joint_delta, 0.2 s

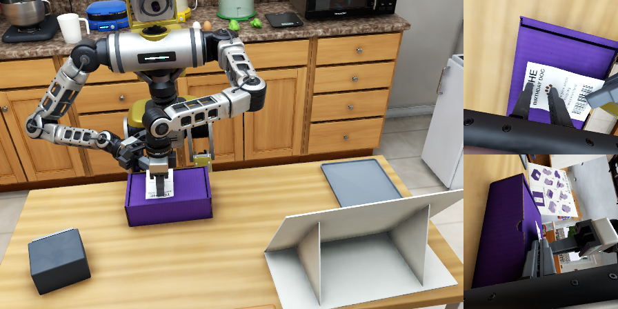R joints 6 43 -48 128 -17 -18 -41, 391 -29 92, 70 70 -10, 7 7 100, 1. L joints 83 11 -85 78 -95 88 -23, 471 -16 90, -1 -8 -100, -100 1 1, 26. Torso joints 389. Base. Camera 1408 74 840, -81 10 -57, 13 99 -3

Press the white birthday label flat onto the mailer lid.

R501498503500499503501514 L492498491498490491501499 B500500500
